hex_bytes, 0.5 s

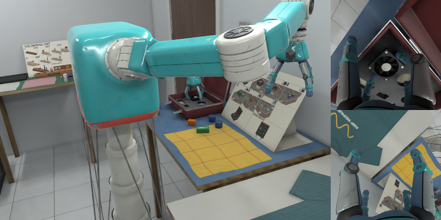R 333 276 801, 0 100 0, -34 0 94, 126, tips 0 -73 123, 72 0 123, 0 72 123, -72 0 123. L 131 577 1604, 5 100 2, 94 -6 33, 63, tips 0 38 123, 81 0 120, 0 -38 123, -75 0 122. Base. Camera 620, -3 37 93, 100 7 0

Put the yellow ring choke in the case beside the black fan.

80080080080080080000080080080080080080080080080080080080080180D6FC8008008007F380080080087D80079E800800800726800779800800800
